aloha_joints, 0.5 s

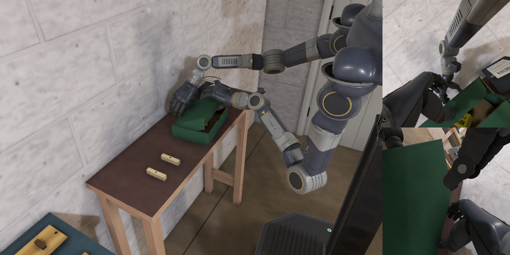R joints 11 63 -56 41 76 -59 -75, 673 -43 51, 31 -4 -95, 12 99 0, 56, tips 14 12 124, 21 83 126, 4 82 126, -12 83 122, -27 85 109. L joints -13 10 -26 101 -37 -41 40, 533 -44 133, 64 -18 -75, -72 19 -66, 54, tips 15 -13 124, 21 -82 125, 4 -82 126, -12 -83 122, -28 -85 109. Torso joints 619. Base. Camera 147 944 767, 36 -73 -58, -91 -42 -4
[-0.234, 0.170, -0.461, 1.771, -0.644, -0.708, 0.693, 0.56, 0.015, -0.013, 0.124, 0.021, -0.082, 0.125, 0.004, -0.082, 0.126, -0.012, -0.083, 0.122, -0.028, -0.085, 0.109, 0.190, 1.104, -0.980, 0.716, 1.328, -1.023, -1.315, 0.58, 0.014, 0.012, 0.124, 0.021, 0.083, 0.126, 0.004, 0.082, 0.126, -0.012, 0.083, 0.122, -0.027, 0.085, 0.109, 0.619, 0.000, 0.000, 0.000]

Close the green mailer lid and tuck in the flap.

[-0.223, 0.244, -0.458, 1.751, -0.472, -0.841, 0.574, 0.41, 0.013, -0.017, 0.124, 0.021, -0.082, 0.125, 0.004, -0.082, 0.126, -0.012, -0.083, 0.122, -0.027, -0.085, 0.109, 0.193, 1.097, -0.983, 0.726, 1.326, -1.024, -1.309, 0.58, 0.022, 0.011, 0.124, 0.022, 0.082, 0.125, 0.004, 0.082, 0.126, -0.012, 0.083, 0.122, -0.027, 0.084, 0.109, 0.619, 0.000, 0.000, 0.000]
